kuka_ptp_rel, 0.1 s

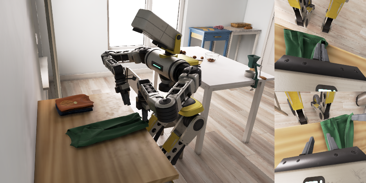R joints 69 55 -82 140 -94 72 -97, 248 -94 71, -14 37 -92, 4 93 37, 43. L joints 79 35 -95 139 -99 85 -74, 222 83 53, -11 -5 -99, -2 100 -5, 2. Torso joints 294. Base. Camera 803 1041 710, -44 -80 -41, -88 47 3

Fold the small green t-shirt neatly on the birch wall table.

L: PTP_REL {A1 0.14, A2 -3.48, A3 -0.78, A4 -1.76, A5 0.75, A6 1.88, A7 1.94}
L: GRIP(0.4)
